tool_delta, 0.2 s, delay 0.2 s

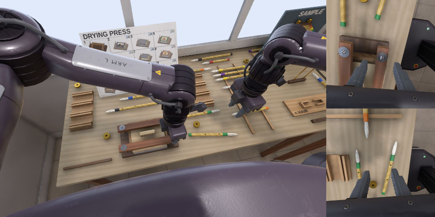R 273 519 305, 0 100 0, 29 0 -96, 40. L 34 553 221, 0 100 0, 26 0 -97, 49. Base. Head -12 59. Camera 1454, 0 86 51, 100 0 0

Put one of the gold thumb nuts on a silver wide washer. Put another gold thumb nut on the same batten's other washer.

R545440468500500419509 L425474475499499441500 B500500500 E501499
